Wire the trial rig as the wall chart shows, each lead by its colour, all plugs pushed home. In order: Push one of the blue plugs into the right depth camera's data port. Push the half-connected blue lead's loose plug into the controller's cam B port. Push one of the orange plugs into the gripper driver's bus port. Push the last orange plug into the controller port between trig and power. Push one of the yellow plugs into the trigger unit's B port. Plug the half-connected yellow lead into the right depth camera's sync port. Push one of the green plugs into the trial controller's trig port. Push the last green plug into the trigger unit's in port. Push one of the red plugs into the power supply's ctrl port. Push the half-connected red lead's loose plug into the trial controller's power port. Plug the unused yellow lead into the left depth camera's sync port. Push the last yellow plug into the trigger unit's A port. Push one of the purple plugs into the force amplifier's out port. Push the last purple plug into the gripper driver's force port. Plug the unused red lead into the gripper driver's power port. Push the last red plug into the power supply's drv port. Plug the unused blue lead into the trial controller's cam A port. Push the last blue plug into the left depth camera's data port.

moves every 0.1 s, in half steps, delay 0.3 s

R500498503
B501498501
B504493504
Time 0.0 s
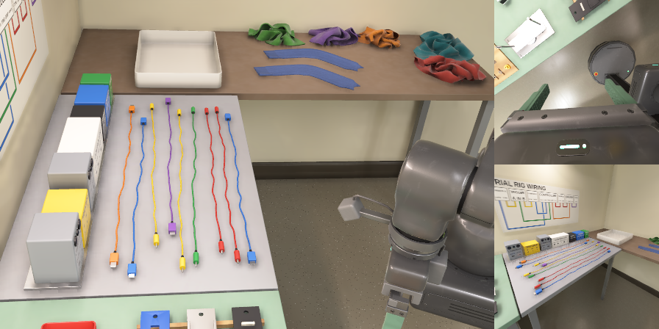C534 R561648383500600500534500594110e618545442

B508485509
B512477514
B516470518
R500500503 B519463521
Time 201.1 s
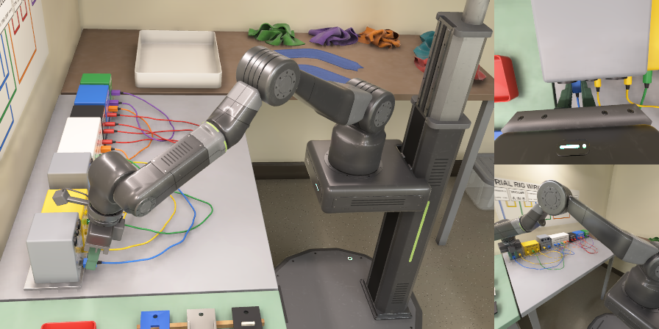C534 R432711464474596497489500599016e520620512

R483498501
R480498501
R489498500
R496498502
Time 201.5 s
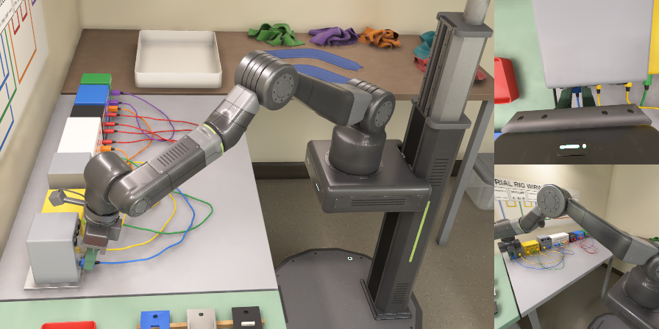C534 R430711463474597497489500599016e518622511

R500498503
hold
hold
R501496501500500500500
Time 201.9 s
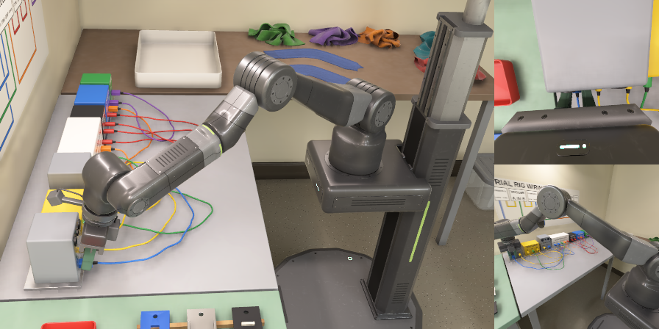C534 R430711463474596497489500599016e519622511

hold
hold
hold
R500498503499500501510
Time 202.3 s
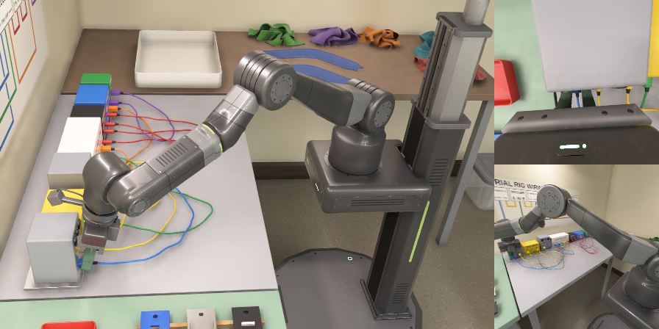C534 R430711463474597497489500599016e519622512

hold
hold
hold
hold
hold
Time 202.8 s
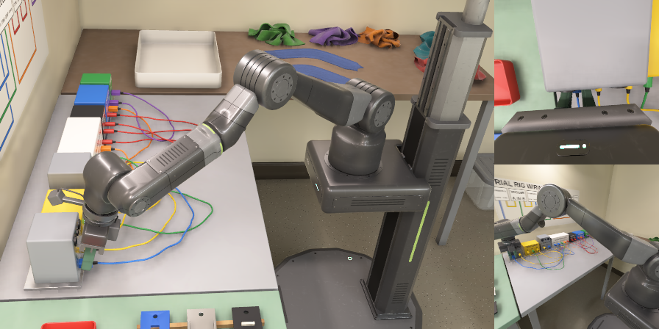C534 R430711463474596497489501599018e519621512

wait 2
R501482501
R502462504501500501500
R509438517
R520426535500500500523
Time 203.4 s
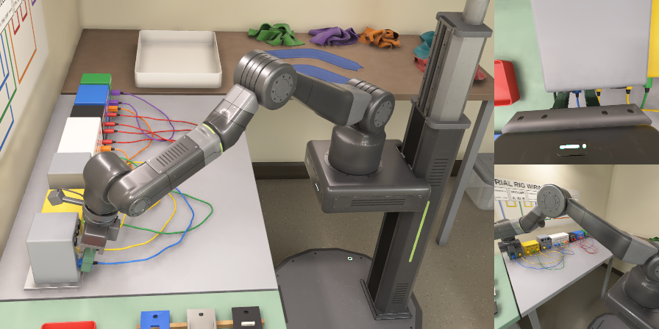C534 R430710463474596497489500599026e519621512

R528424564
R529434589
R527444607
R523454614
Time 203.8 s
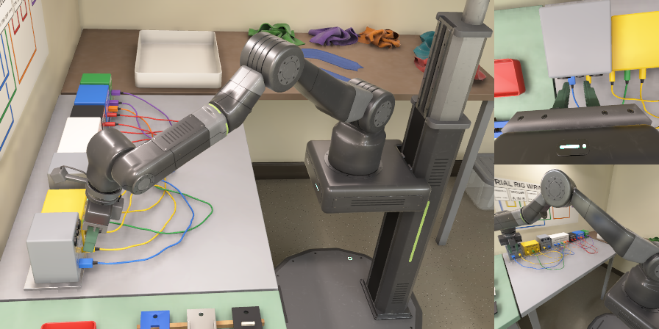C534 R433696471473596497489500599026e523608518

R521462615
R520466617
R517468620
R517472620
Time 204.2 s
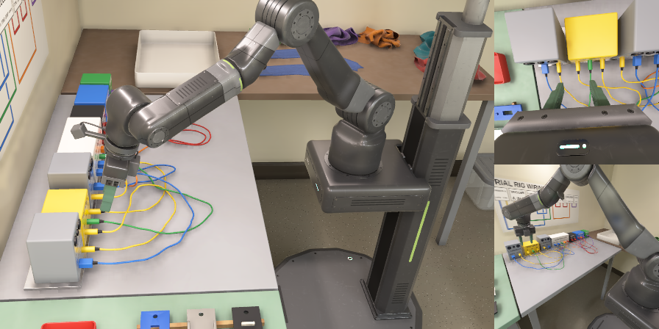C534 R438686494473596497489500599049e529591533

R514474620501500499500
R514474620
R514476620
R514478620
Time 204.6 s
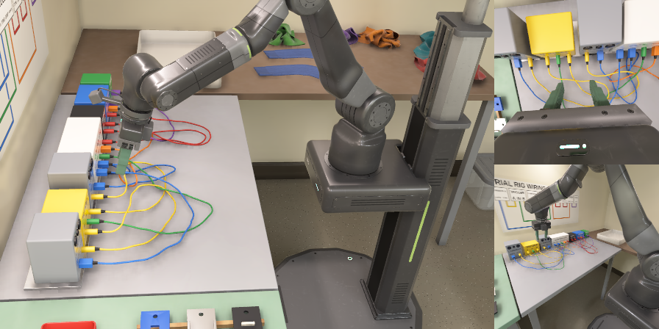C534 R441680519473596497489500599049e535580547

R511482614
R511484603
R509486585
R508488565
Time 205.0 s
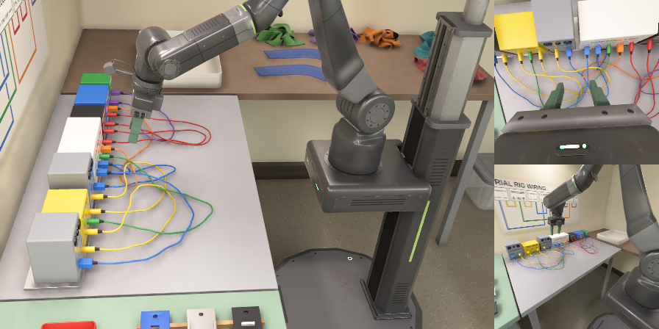C534 R444676544473596497489500599049e539574559

R504492537
R503498514
hold
hold
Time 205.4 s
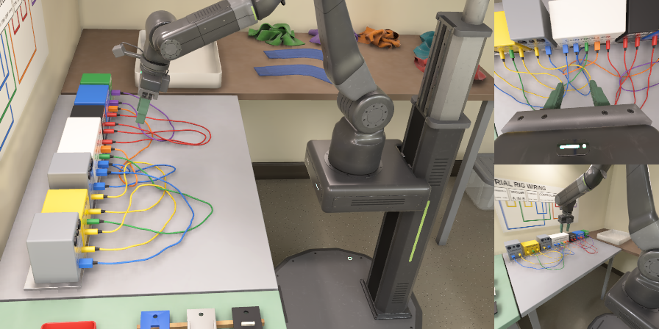C534 R445673559474596497489500599049e541572565

hold
hold
R501498499
hold
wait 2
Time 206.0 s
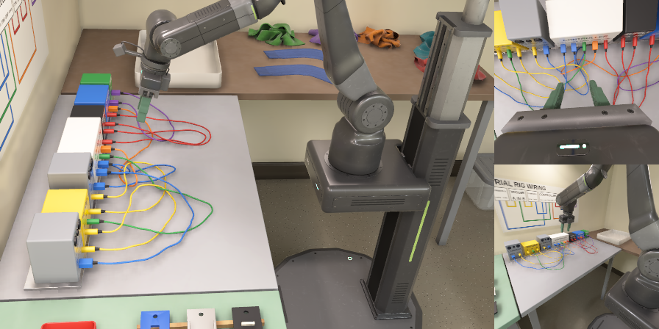C534 R445674559474596497489500599049e541572565

hold
hold
hold
hold
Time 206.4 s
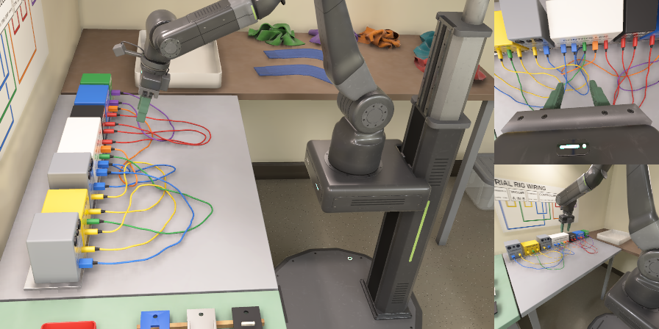C534 R445674559474596497489500599049e541572565

hold
hold
hold
hold
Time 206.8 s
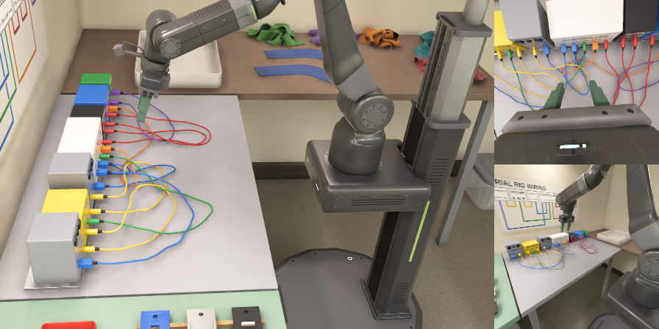C534 R445674559474596497489500599049e541572565

done
